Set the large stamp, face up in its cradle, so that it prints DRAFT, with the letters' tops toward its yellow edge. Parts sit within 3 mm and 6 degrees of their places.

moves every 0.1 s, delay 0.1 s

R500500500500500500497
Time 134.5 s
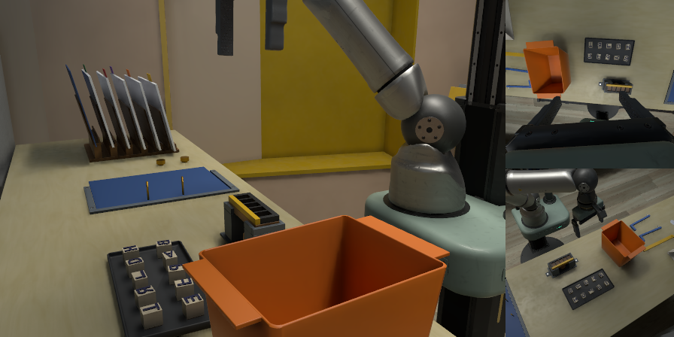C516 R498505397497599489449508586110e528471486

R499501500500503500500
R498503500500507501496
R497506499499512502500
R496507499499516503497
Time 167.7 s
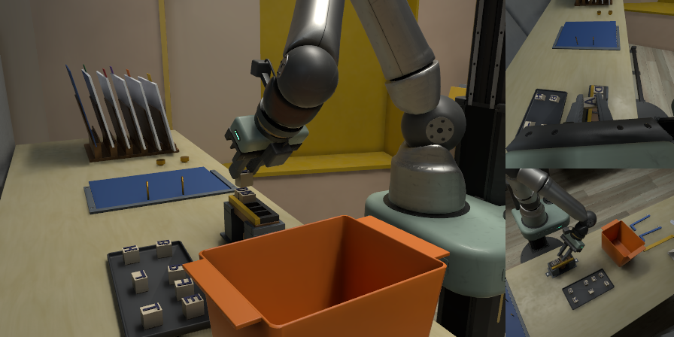C516 R495555431464571561586501550023e541459464

R507506503500511500500e486508500
R504507502500506500500e485509503
R501508501e486509504
R500507500
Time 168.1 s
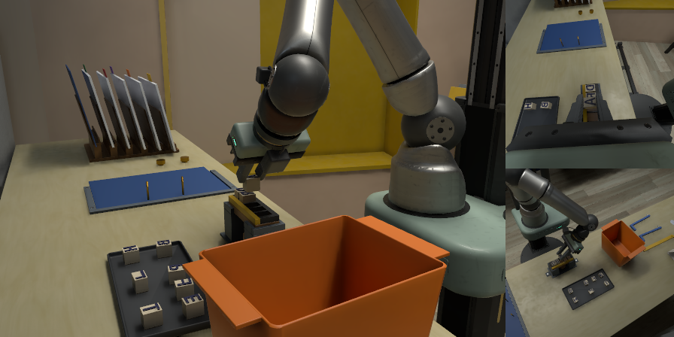C516 R498557432473571565593500538023e536462464

R500505500
hold
hold
hold
R500505500
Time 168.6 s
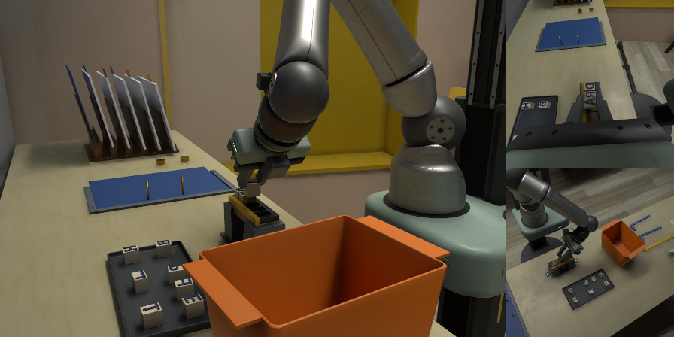C516 R498559432473571565592500538023e533464464

R501511500
R501512500
R500511500
R500510500
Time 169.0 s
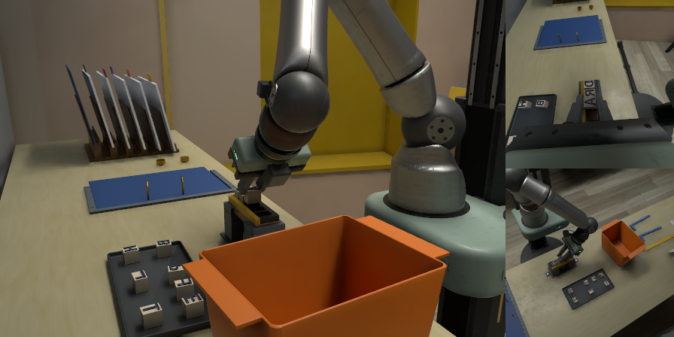C516 R498563432473571565592500538023e531466463

R500508500
R500504500
hold
hold
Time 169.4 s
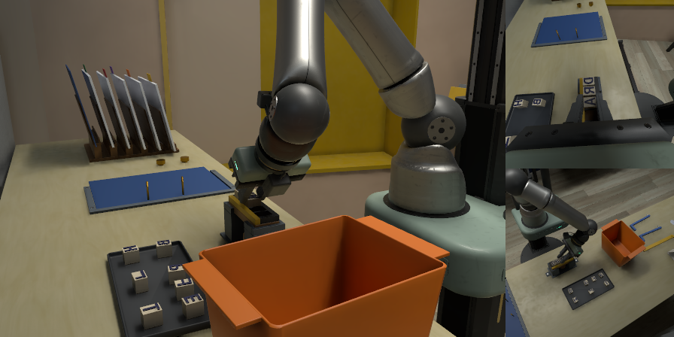C516 R498566432473571565592500538023e528468463

R500501500500500500512
hold
hold
hold
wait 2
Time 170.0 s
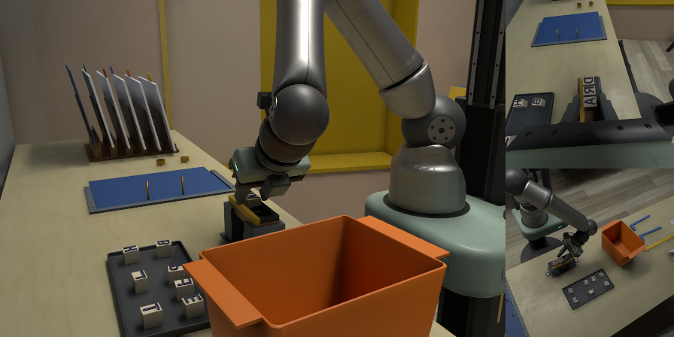C516 R498566432473571565592500538035e528468463

R500495500
R500487500
R499485499500496500500
R496490497500488500500
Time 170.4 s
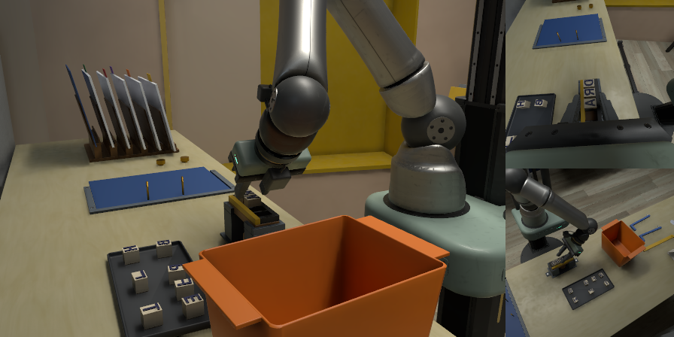C516 R498563432472571565592500539035e530466463

R494494496500483500500
R493496494500481500500
R492496492500481500500e513492504
R492497490500481500500e513492504
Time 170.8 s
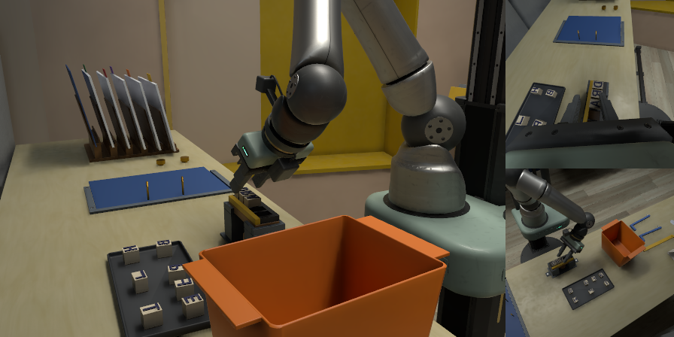C516 R495560430457571556579500561035e535463466

R492497489500481500500
R491498490500481500500
R491498490500481500500
R492498489500481500500
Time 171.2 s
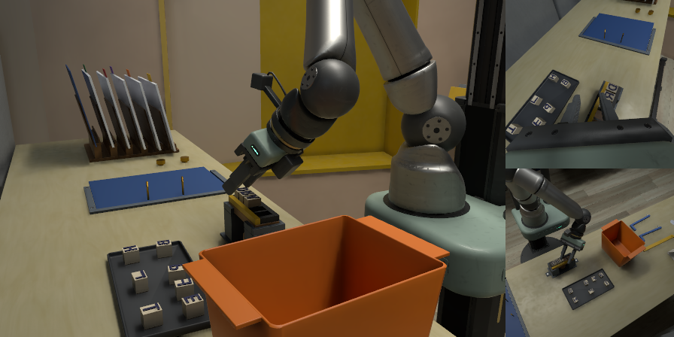C516 R492559425443571541558500581035e540460468

R492499489500481500500
R492500489500481500500
R492500489500481500500
R493500489500481500500
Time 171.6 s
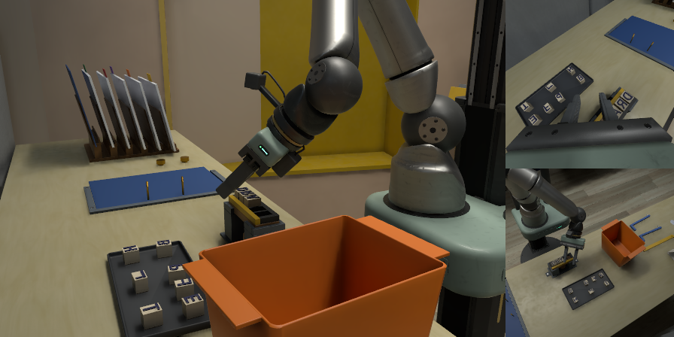C516 R488559420434571523533500595035e543458473

R494501489500481500500e508497511
R493501489499481500500e507498511
R493502489499481500500
R494502489500481500500
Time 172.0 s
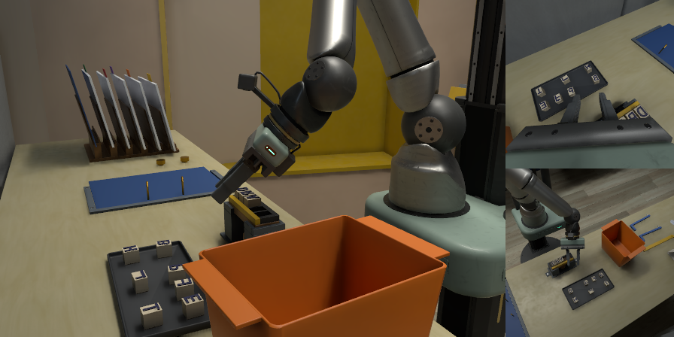C516 R485559415430571503504500600035e546457477

R494502489500481500500
R494503489500481500500
R494503489499481500500
R495503489499481500500
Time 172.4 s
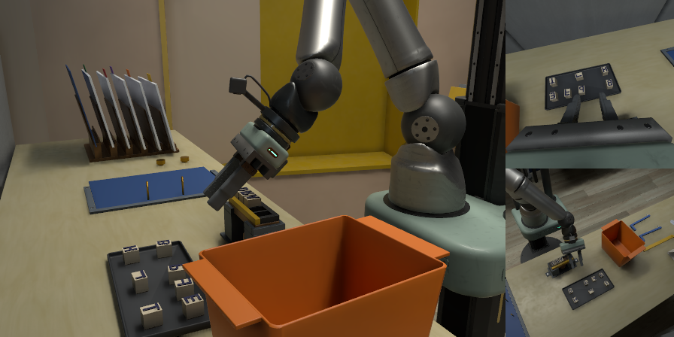C516 R482560410432571482475500597035e545459484

R495504490500482500500
R495504489500482500500
R495504489500481500500
R495504489499481500500
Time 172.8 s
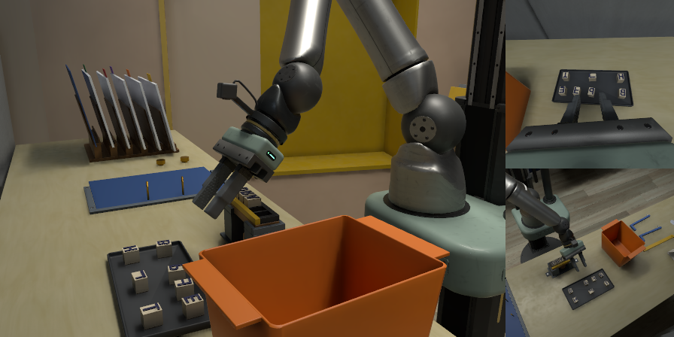C516 R480562405440571464448500586035e542463492

R496505489499481500500
R496505490500481500500
R496505490500481500500
R496505490500481500500
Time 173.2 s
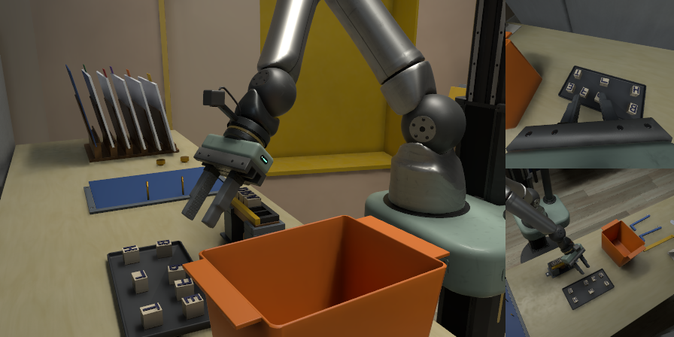C516 R478564401453571448426500567035e538466495

R497506491500481500500
R497506490500481500500
R497506491500482500500
R497506491500482500500
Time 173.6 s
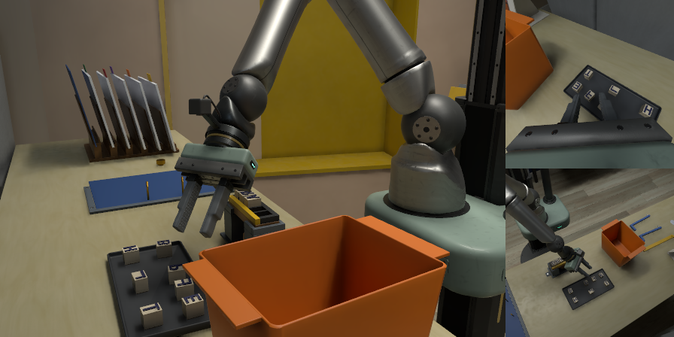C516 R477566396470571436410500543035e536465488

R497506491500481500500
R497507491500481500500e482511493
R497507492500481500500e478517500
R497507493500481499500e477520504
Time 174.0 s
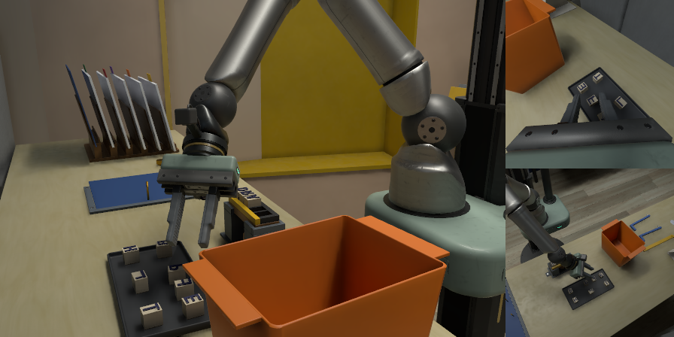C516 R475569392489571430401500515035e531467482

R498507492500482499500e476522505
R498507493499482500500e476524506
R499507494499481500500e476526507
R500508497500481500500e477528507
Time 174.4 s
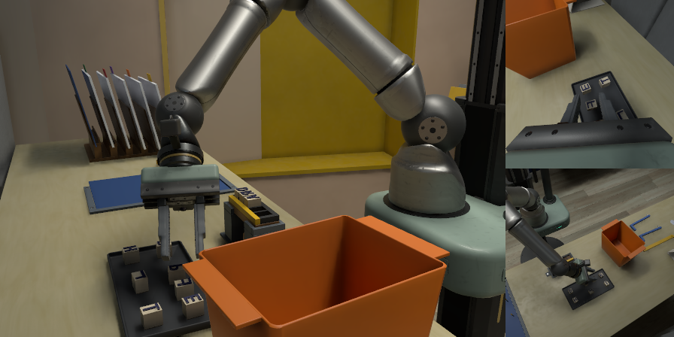C516 R474573389510570430401500486035e520477484

R500508499500486500500e482523506
R500507499500493500500e490513503
R500505499
hold
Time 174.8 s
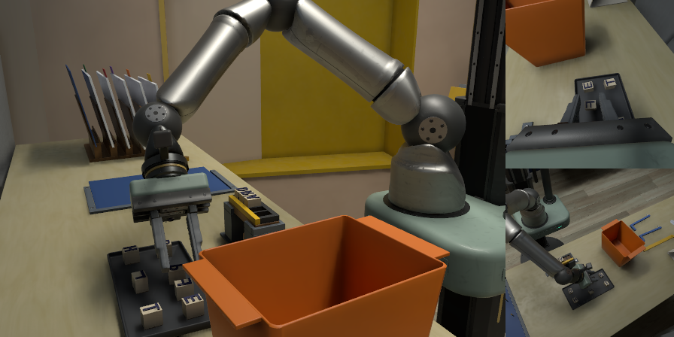C516 R475576389522571433405500469035e512486486

hold
R500500500
hold
R500504500
R500511500500501500500
R500515500
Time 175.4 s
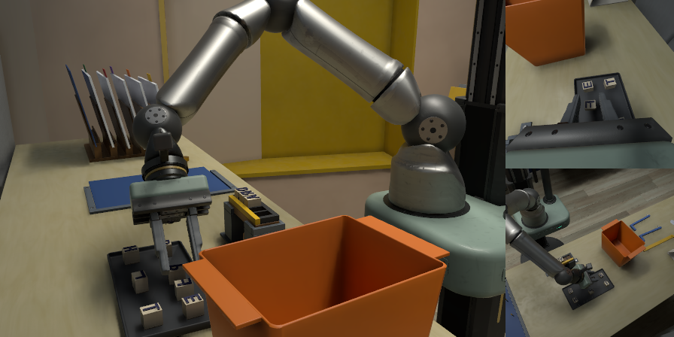C516 R474577389522571433405500469035e512487486

R500513500
R501509500
hold
hold
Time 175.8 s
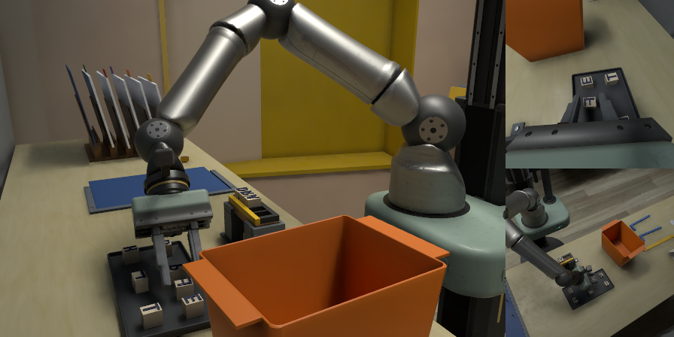C516 R475582388522571433405500470035e510490486

R499500501500500500480
hold
R500500500
hold
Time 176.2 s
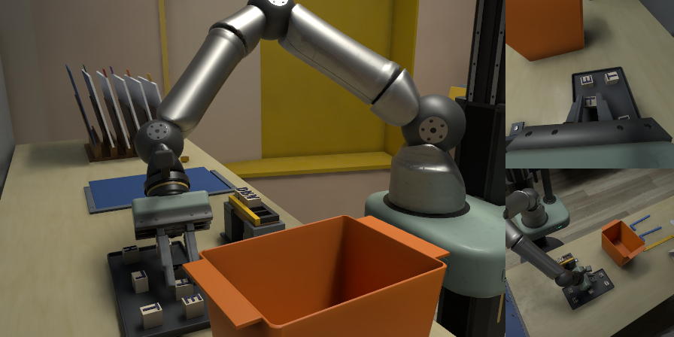C516 R475582389522571433405500470023e510490486

R500499500
R500493500500500500490
R500486500
R500481500
R500479500
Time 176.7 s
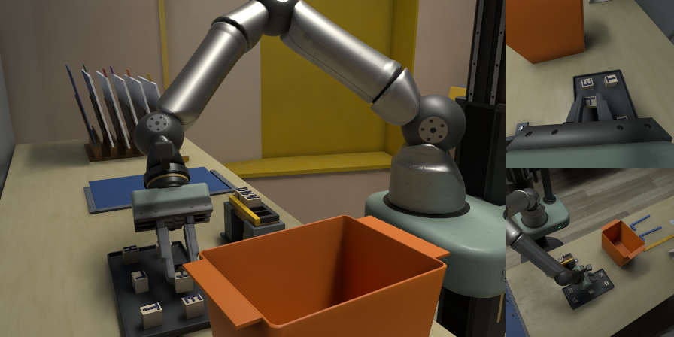C516 R475578389521571433405500470023e511488486

R500485500
hold
hold
hold
R500495500500508500500
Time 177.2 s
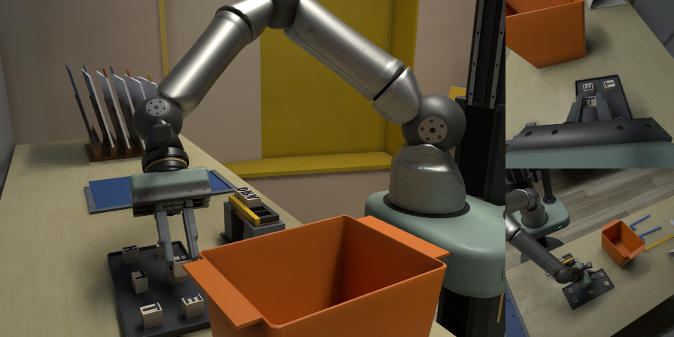C516 R475573389522571433405500470023e513485486

R500490501500515500500
R501488503500518501500
R501489504500518500500
R502489506500518500500
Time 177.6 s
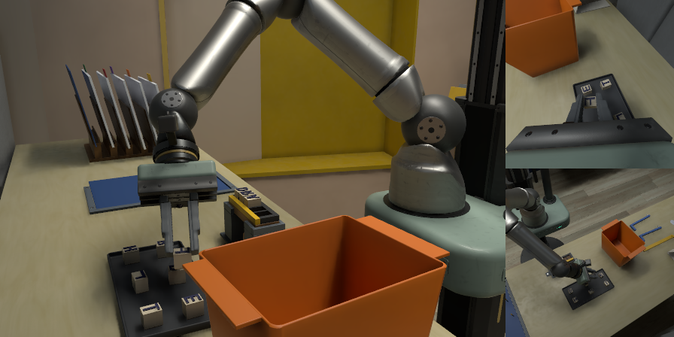C516 R475570389508571430401500488023e519479488

R503489506500518500500
R503490506500518500500
R503491506500518500500
R503491507500518500500
